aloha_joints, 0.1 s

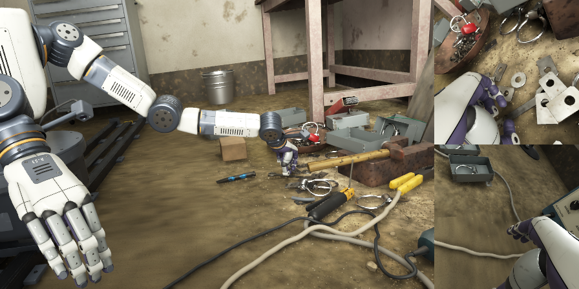R joints 74 26 -86 94 -139 75 -107, 618 -55 223, 0 0 -100, 100 0 0, 96, tips 15 -12 123, 21 106 124, 4 106 125, -13 107 122, -28 104 102. L joints 32 31 26 37 -26 -64 71, 466 720 13, 0 0 -100, 18 -98 0, 11, tips 17 -29 106, 18 -65 108, 6 -44 74, -10 -40 66, -21 -39 60. Torso joints 19. Base. Camera 1031 -187 460, -68 68 -28, 73 67 -12
[0.556, 0.548, 0.452, 0.640, -0.446, -1.110, 1.244, 0.11, 0.017, -0.029, 0.106, 0.018, -0.065, 0.108, 0.006, -0.044, 0.074, -0.010, -0.040, 0.066, -0.021, -0.039, 0.060, 1.295, 0.457, -1.502, 1.635, -2.434, 1.306, -1.870, 1.00, 0.015, -0.012, 0.123, 0.021, 0.106, 0.124, 0.004, 0.106, 0.125, -0.013, 0.107, 0.122, -0.028, 0.104, 0.102, 0.019, 0.000, 0.000, 0.000]

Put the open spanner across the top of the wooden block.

[0.568, 0.549, 0.445, 0.606, -0.455, -1.090, 1.260, 0.12, 0.017, -0.029, 0.107, 0.018, -0.065, 0.107, 0.006, -0.044, 0.074, -0.010, -0.041, 0.066, -0.021, -0.039, 0.060, 1.295, 0.457, -1.502, 1.635, -2.434, 1.306, -1.870, 1.00, 0.015, -0.012, 0.123, 0.021, 0.106, 0.124, 0.004, 0.106, 0.125, -0.013, 0.107, 0.122, -0.028, 0.104, 0.102, 0.019, 0.000, 0.000, 0.000]
